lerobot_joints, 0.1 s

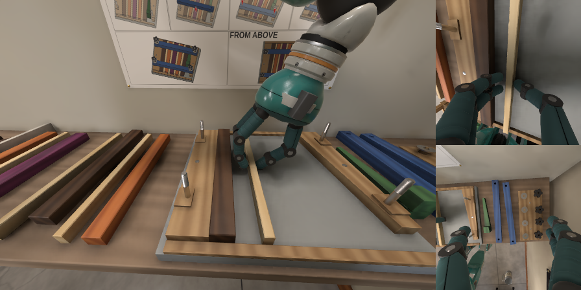R joints 73 94 -42 114 -82 90 -54, 435 -355 254, 25 3 -97, 10 -99 0, 126, tips 0 -75 146, 12 74 147, -12 74 147. L joints 103 17 -92 81 -84 90 0, 409 -19 44, -3 32 -95, 11 -94 -32, 17, tips 0 18 146, 12 -17 147, -12 -16 146. Torso joints 477. Base. Head 9 33. Camera 196 13 210, 83 13 -55, 15 -99 0
{"right_j1.pos": 73.2, "right_j2.pos": 93.6, "right_j3.pos": -42.0, "right_j4.pos": 113.7, "right_j5.pos": -81.5, "right_j6.pos": 89.9, "right_j7.pos": -54.2, "right_grip.pos": 100, "right_thumb_x.pos": 0.0, "right_thumb_y.pos": -75.0, "right_thumb_z.pos": 145.5, "right_index_x.pos": 11.5, "right_index_y.pos": 73.7, "right_index_z.pos": 146.7, "right_middle_x.pos": -11.5, "right_middle_y.pos": 73.7, "right_middle_z.pos": 146.7, "left_j1.pos": 103.1, "left_j2.pos": 17.0, "left_j3.pos": -92.5, "left_j4.pos": 80.8, "left_j5.pos": -84.2, "left_j6.pos": 89.9, "left_j7.pos": 0.2, "left_grip.pos": 13, "left_thumb_x.pos": 0.0, "left_thumb_y.pos": 17.6, "left_thumb_z.pos": 145.7, "left_index_x.pos": 11.5, "left_index_y.pos": -16.6, "left_index_z.pos": 146.7, "left_middle_x.pos": -11.5, "left_middle_y.pos": -15.8, "left_middle_z.pos": 146.2, "t1.pos": 477.0, "forward.pos": 0.0, "left.pos": 0.0, "turn_left.pos": 0.0, "pan.pos": 8.6, "tilt.pos": 33.2}

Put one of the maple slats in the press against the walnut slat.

{"right_j1.pos": 73.2, "right_j2.pos": 93.5, "right_j3.pos": -42.0, "right_j4.pos": 113.7, "right_j5.pos": -81.5, "right_j6.pos": 89.9, "right_j7.pos": -54.2, "right_grip.pos": 100, "right_thumb_x.pos": 0.0, "right_thumb_y.pos": -74.9, "right_thumb_z.pos": 145.6, "right_index_x.pos": 11.5, "right_index_y.pos": 73.6, "right_index_z.pos": 146.8, "right_middle_x.pos": -11.5, "right_middle_y.pos": 73.6, "right_middle_z.pos": 146.8, "left_j1.pos": 102.9, "left_j2.pos": 19.6, "left_j3.pos": -93.2, "left_j4.pos": 83.8, "left_j5.pos": -84.2, "left_j6.pos": 90.5, "left_j7.pos": 0.5, "left_grip.pos": 13, "left_thumb_x.pos": 0.0, "left_thumb_y.pos": 17.6, "left_thumb_z.pos": 145.8, "left_index_x.pos": 11.5, "left_index_y.pos": -16.7, "left_index_z.pos": 146.6, "left_middle_x.pos": -11.5, "left_middle_y.pos": -16.4, "left_middle_z.pos": 146.2, "t1.pos": 477.0, "forward.pos": -0.1, "left.pos": 0.2, "turn_left.pos": 0.0, "pan.pos": 8.6, "tilt.pos": 33.1}
